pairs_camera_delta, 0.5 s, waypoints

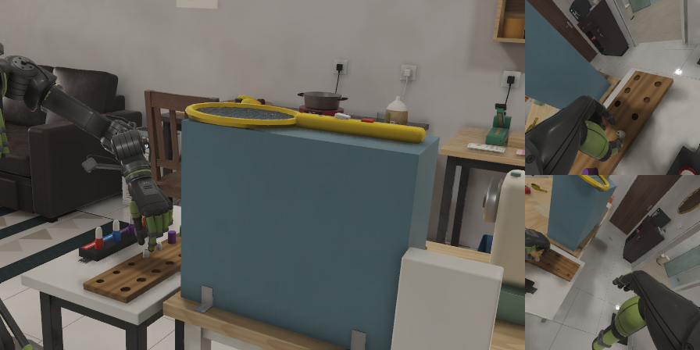R -507 -52 1027, -5 96 27, 81 19 -55, 96, tips 15 -12 123, 21 106 124, 4 106 125, -13 107 122, -28 104 102. L -256 149 1243, -4 97 26, -65 -22 73, 16, tips 15 -25 124, 15 -68 125, 6 -43 74, -10 -40 66, -22 -39 59. Base. Camera 538, 4 -96 -27

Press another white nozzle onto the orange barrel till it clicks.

R: position x=+0 y=+0 z=+0 | L: position x=+0 y=+16 z=+6 rotation rx=+0.0 ry=+0.0 rz=+0.0 grip=-8 thumb thumb_x=+1 thumb_y=-5 thumb_z=+0 index index_x=+0 index_y=+5 index_z=+0 ring ring_x=+0 ring_y=+0 ring_z=+0 little little_x=+1 little_y=+0 little_z=+0 | base forward=+0 left=+0 turn_left=+0.0
